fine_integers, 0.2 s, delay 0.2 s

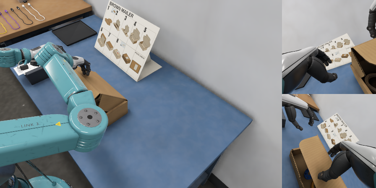R 472 2 1000, 3 0 -100, 91 42 3, 70, tips 15 4 125, 20 89 125, 4 89 126. L 491 202 968, 55 -26 -79, -83 -21 -51, 39, tips 15 -20 124, 21 -74 125, 4 -74 125. Base. Camera 219 -633 1597, 47 49 -73, 73 -68 0
47234,246,100040,16800,26233,212,6978,1514,417,12451,2048,8898,12545,379,8891,12556,49086,20181,96812,-21228,18522,-9271,3858,1517,-2009,12425,2077,-7355,12518,412,-7380,12522,0,0,0

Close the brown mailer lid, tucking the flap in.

47222,236,100023,16804,26243,201,6890,1512,442,12452,2093,8809,12509,383,8904,12558,52160,20383,97393,-16930,22501,-4805,3878,1477,-2035,12428,2081,-7357,12516,415,-7412,12518,7,22,-1
